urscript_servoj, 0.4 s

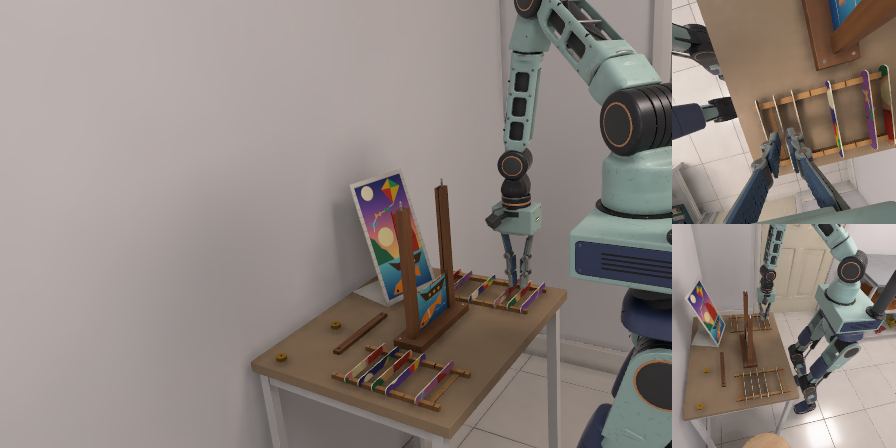R joints 39 50 7 125 -46 8 -79, 340 -193 58, 1 0 -100, 100 1 1, 14. Torso joints 419. Base. Camera -227 1105 703, 61 -72 -32, -78 -61 -12
servoj([0.6793, 0.8661, 0.1286, 2.1820, -0.7968, 0.1319, -1.3826])
rq_move(229)
set_torso([0.419])
set_base([0.000, 0.000, 0.0000])

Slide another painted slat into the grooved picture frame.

servoj([0.6277, 0.9320, 0.0724, 2.1528, -0.8043, 0.0759, -1.3608])
